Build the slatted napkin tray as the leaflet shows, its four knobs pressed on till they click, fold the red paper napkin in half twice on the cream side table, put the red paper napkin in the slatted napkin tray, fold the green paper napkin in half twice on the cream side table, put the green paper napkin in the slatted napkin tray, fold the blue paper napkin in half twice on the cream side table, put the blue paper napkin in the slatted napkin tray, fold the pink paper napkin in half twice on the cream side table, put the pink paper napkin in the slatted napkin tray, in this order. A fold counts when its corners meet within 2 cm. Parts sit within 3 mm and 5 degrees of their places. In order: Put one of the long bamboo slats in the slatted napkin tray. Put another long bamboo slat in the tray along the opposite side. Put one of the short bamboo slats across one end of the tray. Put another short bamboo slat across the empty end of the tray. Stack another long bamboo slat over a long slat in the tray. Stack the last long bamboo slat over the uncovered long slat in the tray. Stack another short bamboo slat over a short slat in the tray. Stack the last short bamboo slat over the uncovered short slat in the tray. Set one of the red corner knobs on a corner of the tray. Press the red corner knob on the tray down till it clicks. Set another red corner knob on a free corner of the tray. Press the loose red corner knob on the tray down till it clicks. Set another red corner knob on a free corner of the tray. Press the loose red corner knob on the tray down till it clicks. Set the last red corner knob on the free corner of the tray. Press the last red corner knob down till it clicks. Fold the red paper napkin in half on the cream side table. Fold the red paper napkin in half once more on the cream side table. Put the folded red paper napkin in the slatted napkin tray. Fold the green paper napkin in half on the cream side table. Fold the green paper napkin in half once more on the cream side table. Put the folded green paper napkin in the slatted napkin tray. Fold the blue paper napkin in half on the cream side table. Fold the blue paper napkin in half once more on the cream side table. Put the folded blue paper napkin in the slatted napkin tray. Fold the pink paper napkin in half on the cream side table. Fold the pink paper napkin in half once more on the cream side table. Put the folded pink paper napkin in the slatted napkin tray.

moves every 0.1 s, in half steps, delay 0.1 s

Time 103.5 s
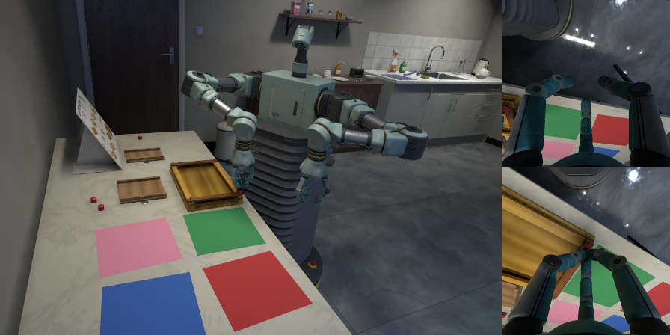C525 R502654536500600500540500408000t500492648i507504648m493504648e452573581 L562644506500600500593500463042t500529647i525485647m475486647e632585503

R499506502t500506497i492495495m507496496
R499508502i493496496
R499512502
R498520503t500505498m506497497
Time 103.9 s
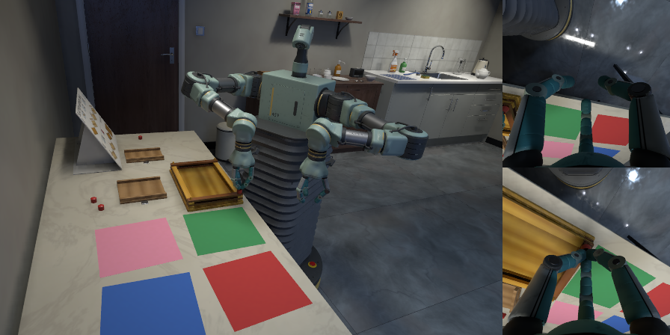C525 R502654536501600500540499408000t500493647i506503647m493503647e452574581 L562644507500600500593500463042t500529647i525485647m475486647e632585503

R498528503
R496534505
R496536505
R495538506t500508496i490495495m509496495
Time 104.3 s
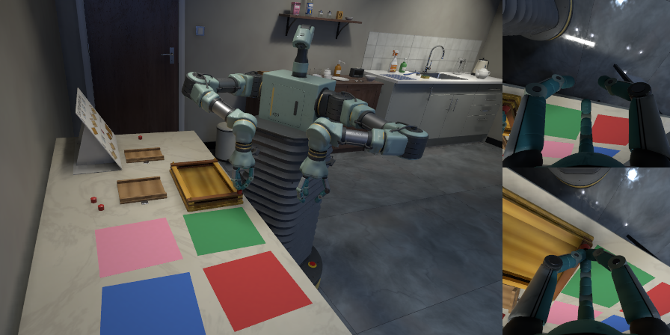C525 R502655536501600498540498408000t500492647i506503647m493503646e452574581 L562644507500600500593500463042t500529647i525485647m475486647e632585502

R495540506m509496496
hold
Rt500508497
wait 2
R495524506
R495508506t500507497
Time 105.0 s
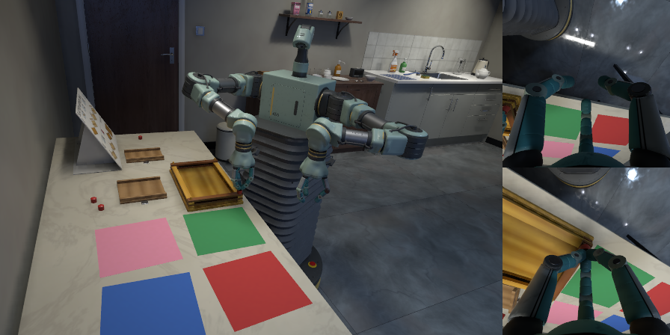C525 R502655536501600499540498408000t500493647i506503647m493503646e452574581 L562644507500600500593500463042t500529647i525485647m475486647e632585502

R496494505t500501498i496499497m503499498
R495480506t500490499i507505499m493505499
R488470516t500484500i514509500m486509500
R477464531t500485500i514509500m486509500
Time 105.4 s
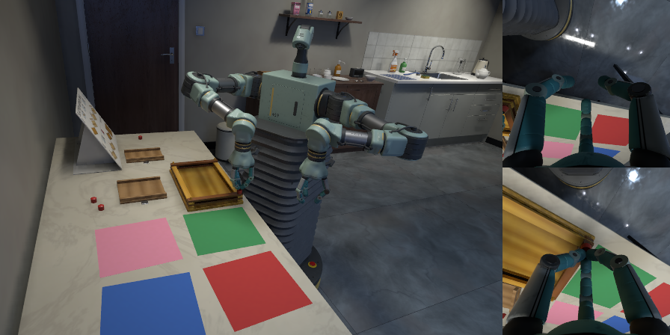C525 R501653536501600500540500408012t500484646i511507646m488507646e451572581 L562645506500600500593500463042t500529647i525485647m475486647e632585502

R448472561t500491500m490506501
R416484590i505503500e418494584
R391494614e398502614
R380498625e397506633
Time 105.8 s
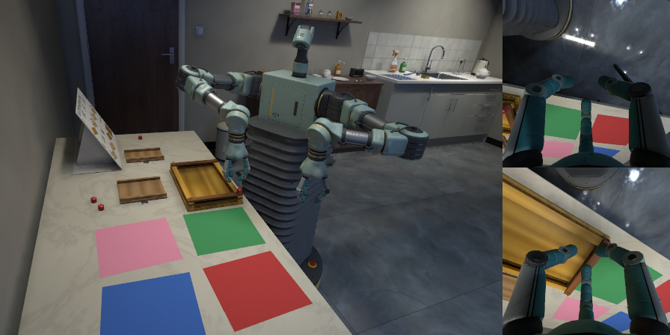C525 R490650548500600499540499408033t500475646i521513646m479512646e440569593 L562644506500600500593500463042t500529647i525485647m475486647e632585503

R378498628e405506646
R379498630e413508657
R380498628e425510669
R381498631e440518675
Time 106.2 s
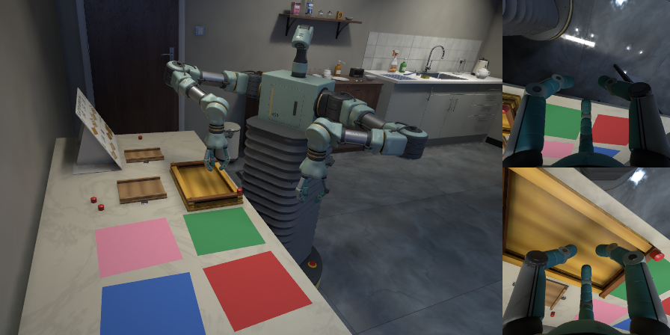C525 R470649569501600499540499408034t500475646i521513646m479513646e425570619 L562644507500600500593500463042t500529647i525485647m475486647e633585503

R379498630
R379498630
R378498628
R378498628
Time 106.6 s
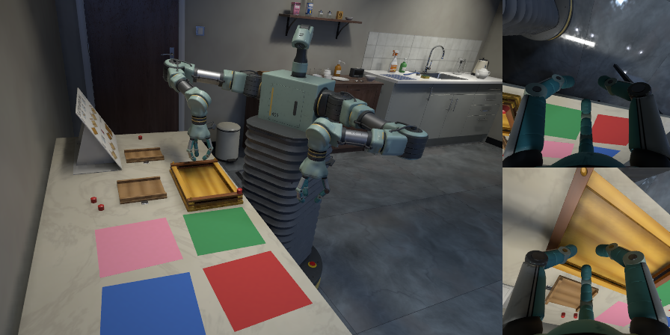C525 R450649590501600499540499408034t500475646i521513646m479513646e418574651 L562644507500600500593500463042t500529647i525485647m475486647e633585503

R379498630
R380498628
R380500628
R380498628
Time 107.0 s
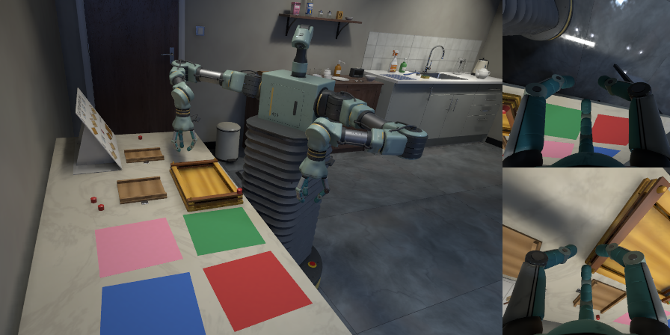C525 R430649611501600499540499408034t500475646i521513646m479513646e423579680 L562644507500600500593500463042t500529647i525485647m475486647e632585503

R380498628
R380498628
R379498627
R380498628
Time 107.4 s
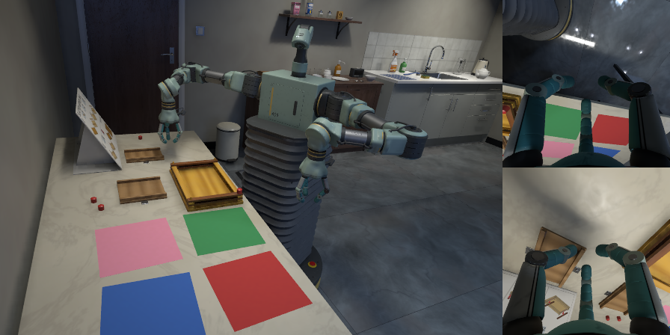C525 R410650632501600499540499408034t500475646i521513646m479513646e431583699 L562644507500600500593500463042t500529647i525485647m475486647e632585503

R380498628
R380498628
R382498626
R380496625e504504501
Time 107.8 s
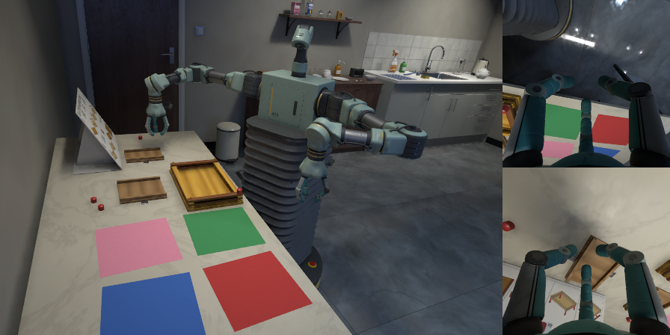C525 R390650653501600499540499408034t500475646i521513646m479513646e436585706 L562644507500600500593500463042t500529647i525485647m475486647e632585503

R380496625e492502487
R384500623
R399518607
R419540587
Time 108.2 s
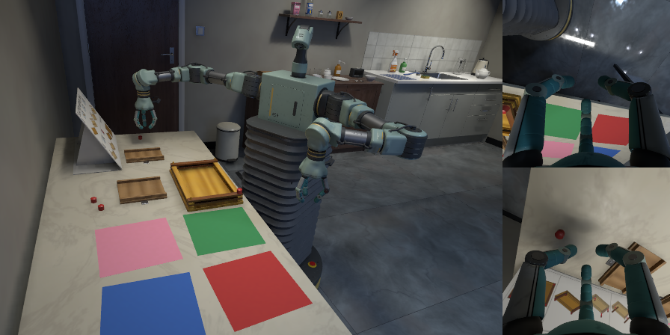C525 R371651673502600499540498408034t500475646i521513646m479513646e434585703 L562644507500600500593500463042t500529647i525485647m475486647e632585503

R449556552502500504500
R474558525
R494542505
hold
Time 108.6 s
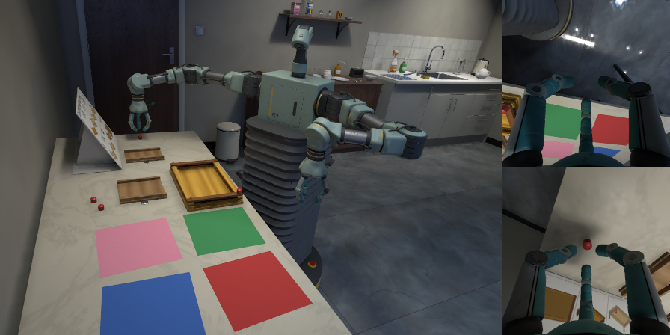C525 R364661680500600500540500408034t500475646i521513646m479513647e430585698 L562644507500600500593500463042t500529647i525485647m475486647e632585503

R503504500
hold
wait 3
R504496498
R506494495
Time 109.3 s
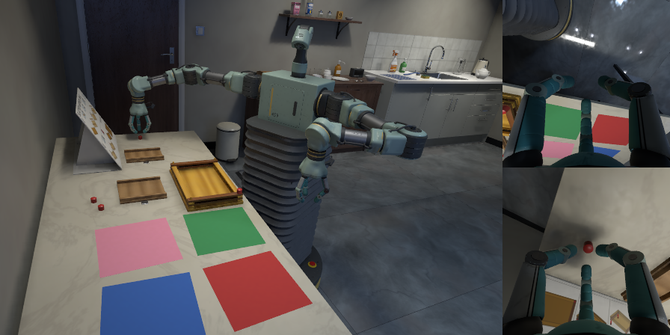C525 R364661680500600500540500408034t500475646i521513646m479513647e430585698 L562644507500600500593500463042t500529647i525485647m475486647e632585503

hold
hold
hold
hold
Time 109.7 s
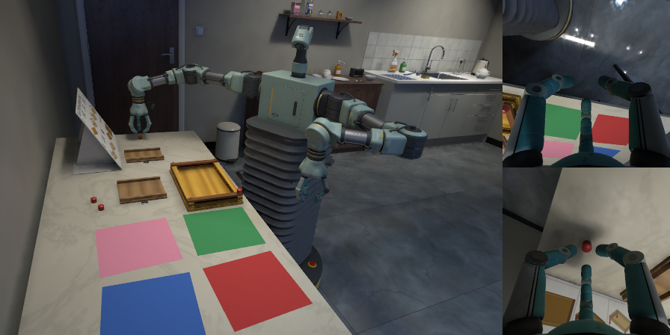C525 R364661679500600500540500408034t500475646i521513646m479513647e431585698 L562644507500600500593500463042t500529647i525485647m475486647e632585503

R503512500
R503528500
R503542500
R501542498t500504500i497498500m503498500
R503530500t500511500i491494500m509494500
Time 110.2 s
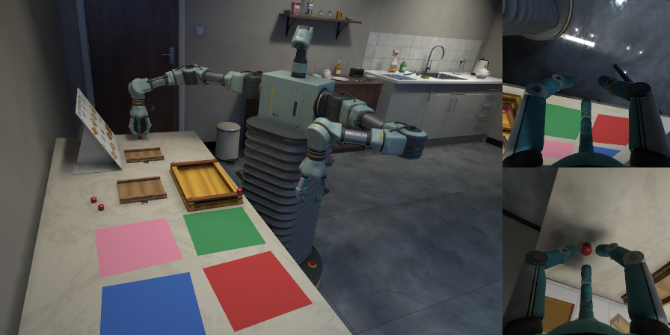C525 R364666679500600500540500408034t500475646i521513646m479513647e430586696 L562644507500600500593500463042t500529647i525485647m475486647e632585503

R503516500t500503499i496497498m504497498
Rt500502500i498499500m502499500
Rt500501500i499500500m501500500
Rt500505499i495498499m505497499
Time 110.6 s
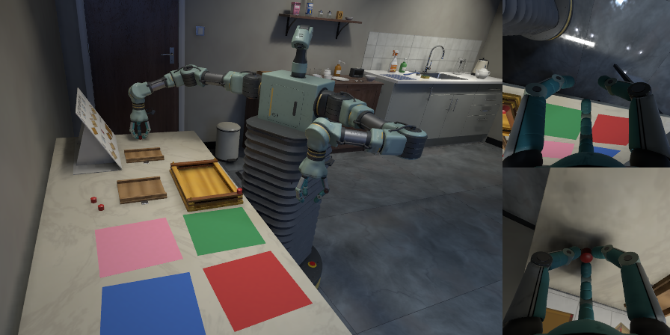C525 R364669679500600500540500408022t500482646i516510646m484509646e429587695 L562644507500600500593500463042t500529647i525485647m475486647e632585503

Rt500502500i498499500m502499500
hold
Rt500502499i498498499m503498499
Rt500506497i493496496m507496496
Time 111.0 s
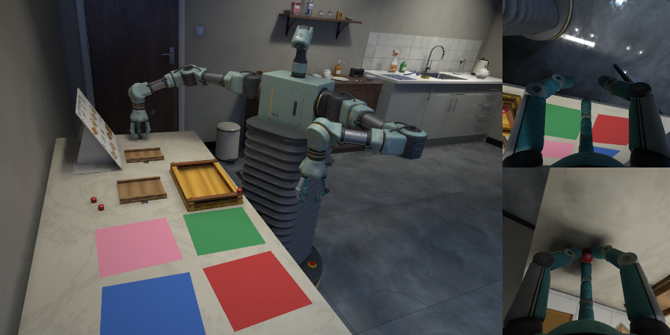C525 R364669679500600500540500408018t500483646i515509646m485508646e429587695 L562644507500600500593500463042t500529647i525485647m475486647e632585503

Rt500508496i490494494m510494494
R503484500i491495495
R503460500t500507497m509495496
R506428495
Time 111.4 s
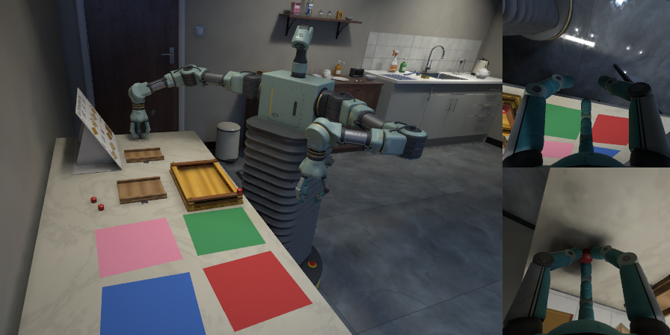C525 R364668679500600500540500408015t500484645i514508645m487508645e429586696 L562644507500600500593500463042t500529647i525485647m475486647e632585503

R512400487
R529402457i492495496
R554428413
R576460374
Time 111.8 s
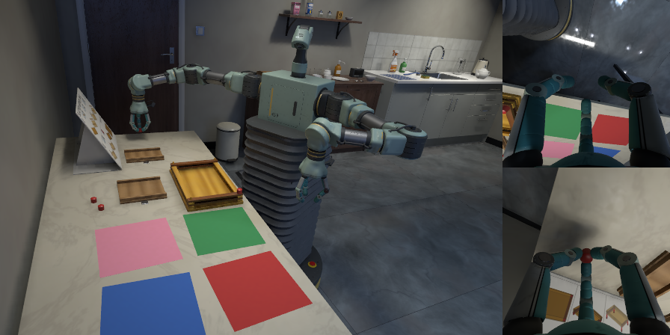C525 R367654675500600500540500408015t500485645i514508645m487508646e432584701 L562644507500600500593500463042t500529647i525485647m475486647e632585503

R589482352
R593490345
R597494343
R595494344
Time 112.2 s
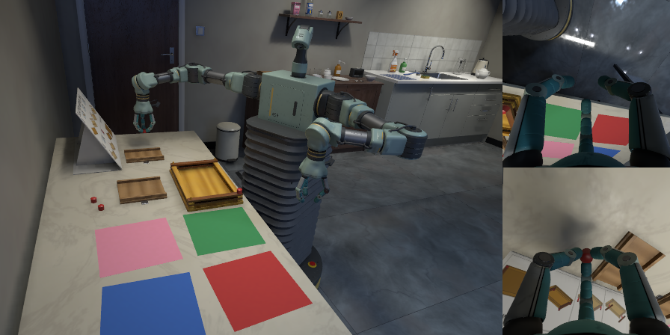C525 R380651651499600500540501408015t500485645i514508645m487508646e431584699 L562644507500600500593500463042t500529647i525485647m475486647e632585503

R597494343e462488430 Le500500497
R595494344e460486413
R595494344e459480400
R595494344
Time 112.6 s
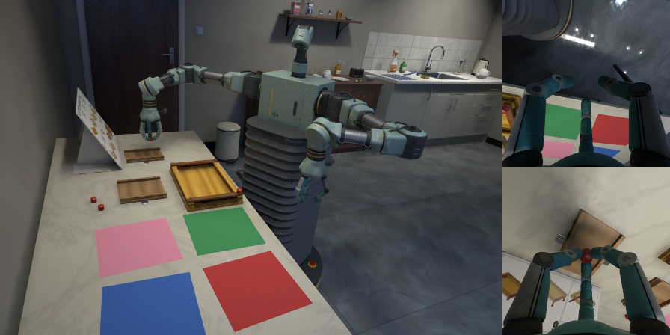C525 R395651625499600500540501408015t500485645i514508645m487508646e425582687 L562644507500600500593500463042t500529647i525485647m475486647e632585503

R595494344
R595492344
R594494346
R594494346
